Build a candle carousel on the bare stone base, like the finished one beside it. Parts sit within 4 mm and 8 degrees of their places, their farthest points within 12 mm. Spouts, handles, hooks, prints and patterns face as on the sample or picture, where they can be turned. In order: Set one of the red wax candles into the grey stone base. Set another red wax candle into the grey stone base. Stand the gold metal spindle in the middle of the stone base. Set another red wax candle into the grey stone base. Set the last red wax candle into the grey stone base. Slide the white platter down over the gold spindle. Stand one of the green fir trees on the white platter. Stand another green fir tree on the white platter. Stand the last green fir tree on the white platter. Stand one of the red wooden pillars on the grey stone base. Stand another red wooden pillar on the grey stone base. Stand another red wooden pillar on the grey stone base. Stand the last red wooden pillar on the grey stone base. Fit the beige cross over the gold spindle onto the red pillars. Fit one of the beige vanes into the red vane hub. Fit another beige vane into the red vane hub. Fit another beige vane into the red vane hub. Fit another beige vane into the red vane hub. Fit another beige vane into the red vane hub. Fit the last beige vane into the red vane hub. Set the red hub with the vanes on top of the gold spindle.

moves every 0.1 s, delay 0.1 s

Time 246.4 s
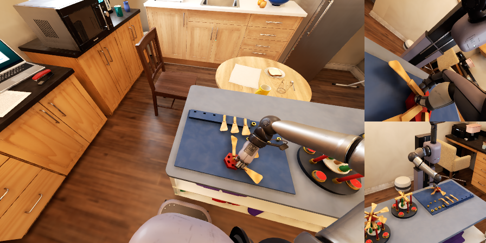C554 R565635300494600499431495428016t513525605i519554606m505554606r492535548e603553261

R498481499
R492481497r500500504
R486490494
R487500494
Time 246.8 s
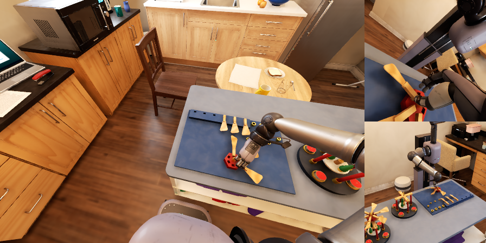C553 R564630299494600499431495428016t513525605i520554606m505554606r492534555e603551260

R492508496
R497511499
R499511500
R499511500e501508502
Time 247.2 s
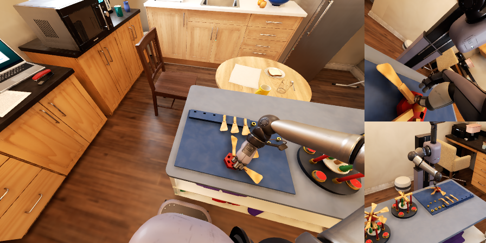C553 R561633298494600499431495428016t513525605i520554606m505554606r492534555e603552260

R499511500
R499510499
hold
hold
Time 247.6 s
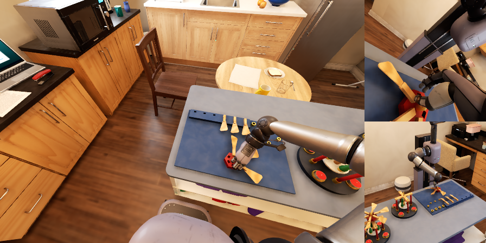C553 R562634299494600500431496428015t513526604i520554606m505554606r491534555e603553261

R500497500499502501500t499495500i500503500m500504500
R500487504499504501500t499493500i500504500
R500478516500510501500t500492500
R500472530501515500500t500497500
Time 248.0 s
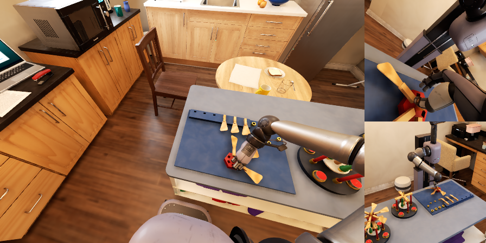C554 R562632299494600499429495430023t512521604i520557606m505557606r491534555e603553260

R499474542502520500500
R499480550502522500500t500501500
R499486555502523500500
R499491557502524500500t500501500
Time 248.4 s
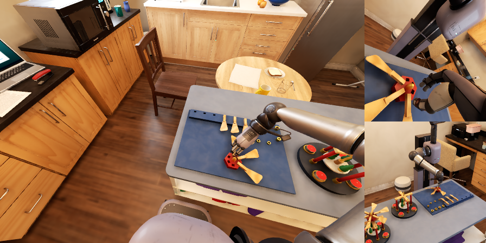C553 R562624313494600503415497447026t512520604i520558606m505558606r491534555e601550262

R498494557502524500500
R498497557502524499500
R498500557503523499500
R498503557503523499500
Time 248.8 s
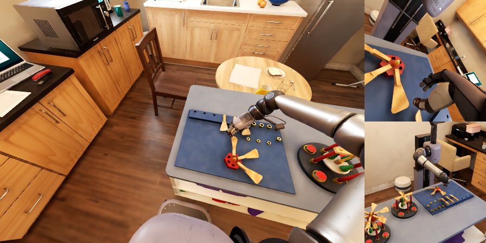C554 R562623332496600505404497472025t512520604i520558606m505558606r492534555e596551271

R498506556503523499500
R498508556502524499500
R499510556502524499500
R499513554502523499500
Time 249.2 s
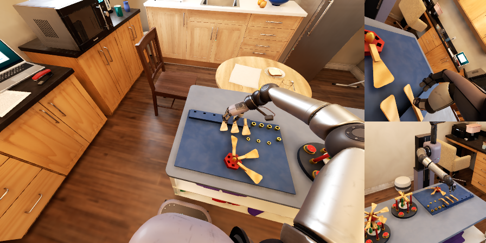C554 R562625351499600508400499499025t512520604i520558606m505558606r492534555e589555280

R500515545502520498500
R500515534502516498500
R500511520502510499500
hold
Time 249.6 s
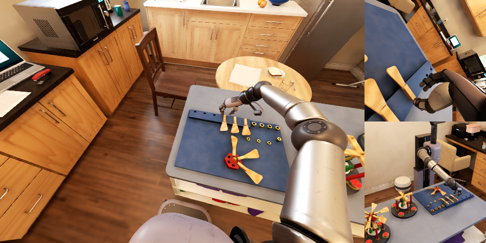C554 R562630366502599510402500521025t512520604i520558606m505558606r492534555e580563289

R499501502501502500500
hold
hold
hold
hold
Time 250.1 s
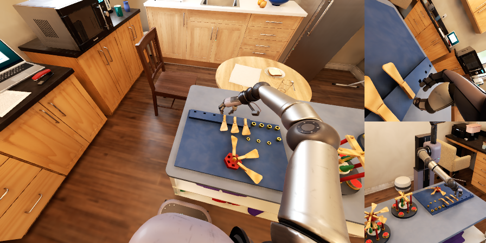C554 R562631367502599511403500524025t512520604i520558606m505558606r492534555e578565290

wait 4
R499498499
hold
hold
R499499499
hold
hold
R499508498499500499500
R499516497
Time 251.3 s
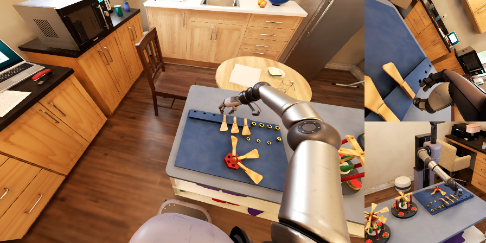C554 R563631367502599511403500523025t512520604i520558606m505558606r492534555e579564290

R498522497
R499520498
R499513499
hold
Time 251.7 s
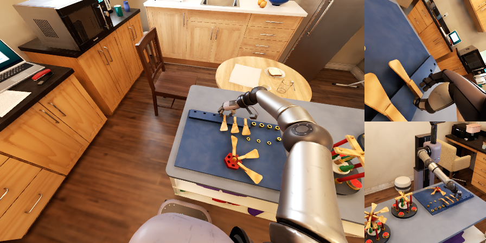C554 R563637366503599510403501524025t512520604i520558606m505558606r492534555e578568290

hold
Rt500504500i500495500m500495500
Rt500505500i500494500m500494500
Ri500494499
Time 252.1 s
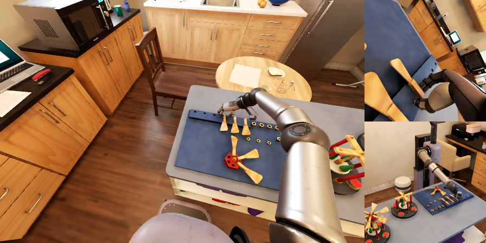C554 R563638367503599510403500524021t512522604i520557606m505556606r491534555e577569291

Rt500504500i500493499m500494499
Rt500504500i500494499m500494499
Rt500504500i500496500m500494500
Rt500502500i500496500m500501500
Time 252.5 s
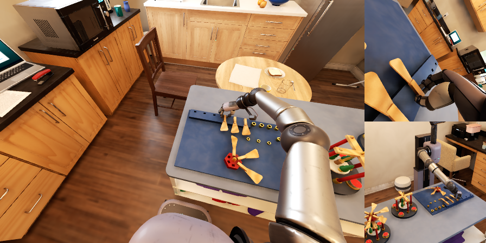C554 R563638367503599510403501523010t512526604i520549605m505549605r492534555e577569291

Rt501505498i499498499m500498498
Rt501512496i499496498m500495497r500500498
Rt502517494i498493497m499491496
Rt502515494r500500497
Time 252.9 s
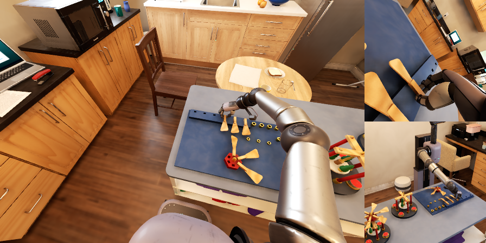C554 R563638367503599510403501523008t513528604i520549605m506549605r491534555e577569291

Rt502515495i498492497
Rr500500498
Rt501514495i499492497r500500498
Rr500500498
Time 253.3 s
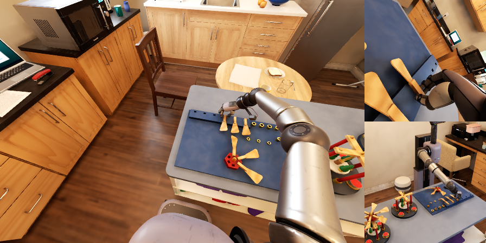C554 R563638367503599510403501523007t513529604i519549605m505548605r492534552e578569291

hold
Rr500500498
hold
hold
R499492500r500501498
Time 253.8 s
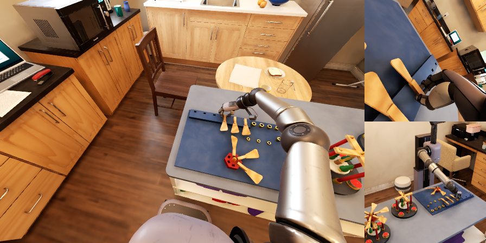C554 R563638367503599510403501523007t512529604i520549605m505549605r492534549e577569291

R499484499
R498480494
R497481485
R495484469499500500500r500501499
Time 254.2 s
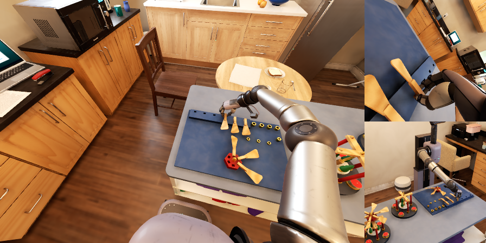C554 R562634366503599510403501523007t512529604i520549605m505548605r492535547e578566290

R492486454
R488488441499501500500e539465458
R485490435499501501500e536468455
R482493433e530472455
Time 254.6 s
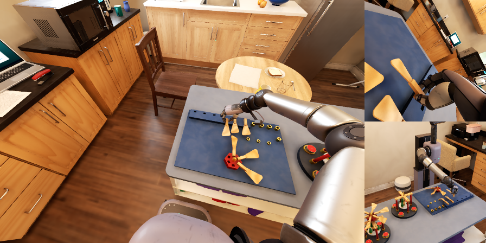C554 R560630351504599509403501524007t512529604i520549605m505548605r491536547e589555280

R481495433498500501500e523475458
R481498433
R483499432498501500500
R486501432498501500500
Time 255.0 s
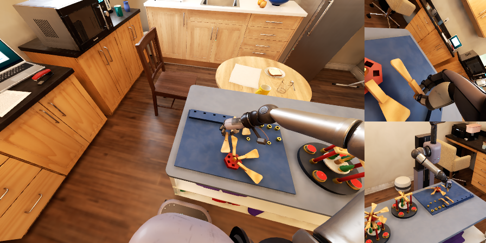C554 R555628329503600508403501525007t512529604i520549605m505548605r491536547e598546266

R490503433
R498504436498500500500
R506505442498500500500
R514505455
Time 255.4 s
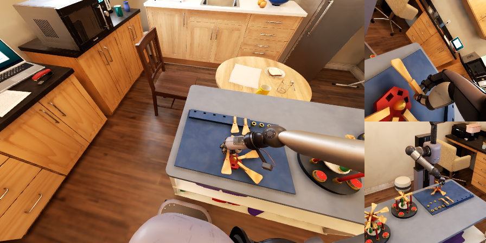C553 R552629308503600507403501526007t512529604i520549605m505548605r491536547e602540252

R517505470
R514503484499500500500
hold
hold
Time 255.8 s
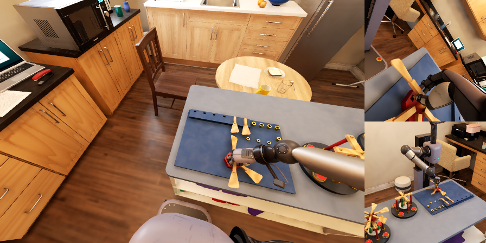C553 R557631298503600506404501526007t512529604i520549605m505548605r491536547e605541240

hold
R499500500
Rt500514495
hold
hold
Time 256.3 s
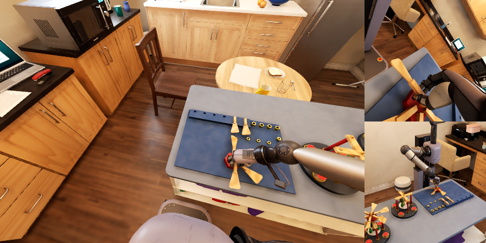C553 R558631297503600506404501526007t512529604i520549605m505548605r491536547e605541239

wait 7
R499500501
hold
hold
hold
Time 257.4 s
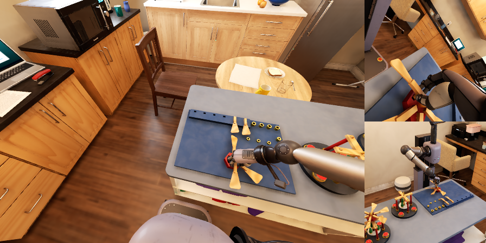C553 R558631297503600506404501526007t512529604i520549605m505549605r491536547e605541240

hold
R499502501500501500500
R500504501
R500506501
R500506500
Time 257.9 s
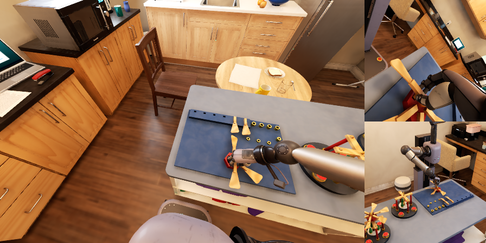C553 R558632298503600506404501527007t512529604i520549605m505549605r491536547e605542240

R499506500
R499505500
R499504500
R499503500
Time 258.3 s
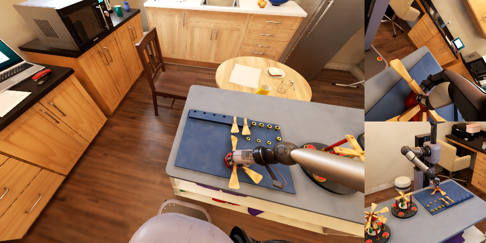C553 R558634298503600506404501527007t512529604i520548605m505548605r491536547e606543241

hold
hold
R499504500t501516494i498491496m500490495
R499506501t502518493i498490496m500489495
R499507501t502519493
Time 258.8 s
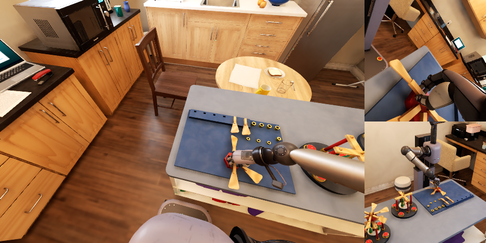C553 R558634298503600506404501527007t512529604i520548605m505548605r491536547e606543241

R500506501
R500505500
hold
R500501500
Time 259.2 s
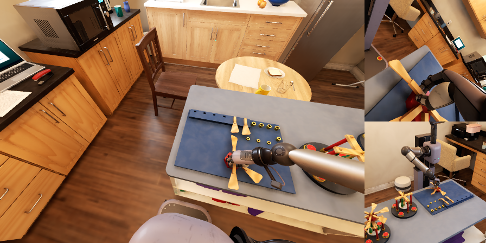C553 R558635298503600506404501527006t512528604i519548604m506547604r491536547e606544242

R500498500500499500500
R501498500500494500500
R503498500500487500500
R504499499500481500500
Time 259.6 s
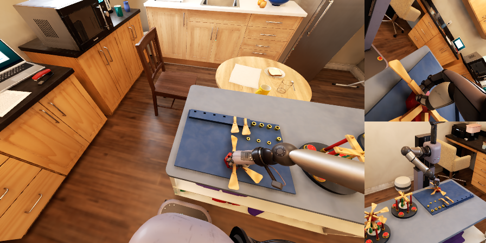C553 R558635298503600506403501526007t512528604i520548604m506548605r491536547e606544241

R505499500500477500500
R505499499500475500500
R505499500500475500500
R505499500500475500500
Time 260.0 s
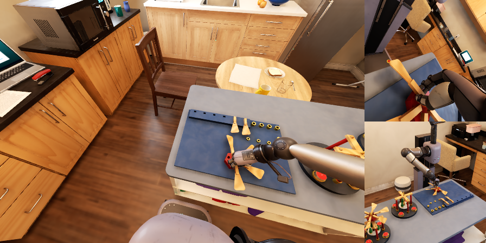C553 R560635298501600507400501502007t512528604i520548605m506547605r491536547e607547243

R505499501500475500500
R505499502500475500500
R505499502500475500500
R505500502500475500500
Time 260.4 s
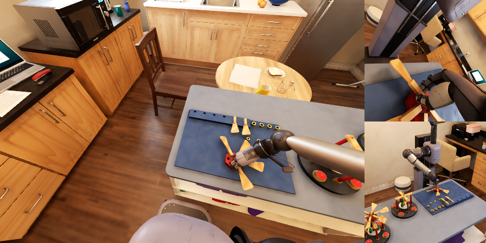C553 R562635298499600507404501473007t512528604i520548605m506547605r491536547e606548248

R505500502500475500500
R504500503500475499500
R504499503500475499500
R503499504500478499500
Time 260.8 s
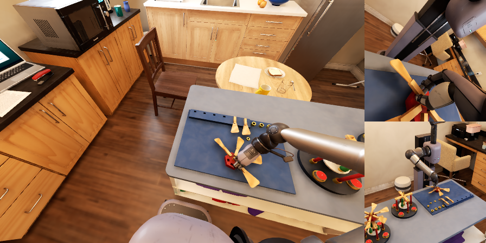C553 R563635298497600506415501447007t512528604i520548605m506547605r491536547e604548255

R502499503500483500500t501515494i499493497m499493496
R501499502500490500500t500505498i500498499m500497499
R500500500500495500500t500499500i500501500m500501500
Rt500498500i500502500m500502500
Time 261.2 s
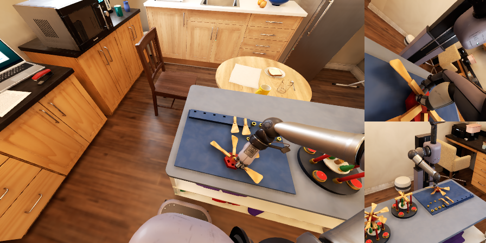C554 R565635299496600506429501430007t512528604i520548605m505548605r491536547e602548260

Rt500498500i500503500m500503500
R499499500
R499497500t500499500
R499489500m500502500
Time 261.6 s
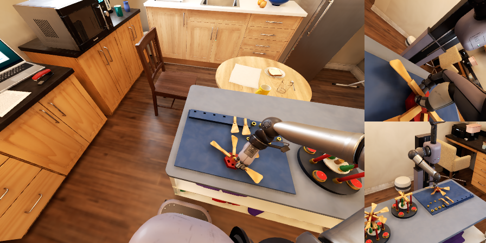C553 R565635299496600505430501429013t512525604i520551605m505550605r491536547e601548260

R498481499i500501500m500502500r500499504
R492483497m500502500r500499505
R487490495i500502500r500500506
R487501495m500501500r500499505
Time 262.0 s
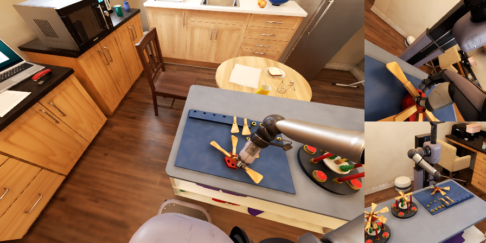C553 R564631299496600506430501429015t512525604i520552605m506552605r492535550e602546259

R492508498r500499504
R497511499i500501500
R499512500i500500501
R499511499
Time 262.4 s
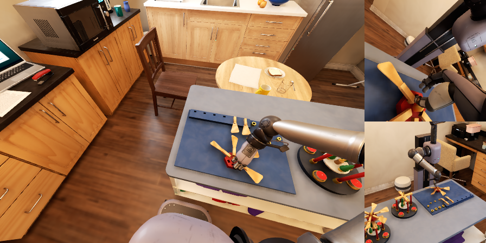C553 R561632298496600506430501429016t512525604i520553605m506553605r492534555e601546260

R499512499
R499510500t500501500
Rt500502501
Rt501501501
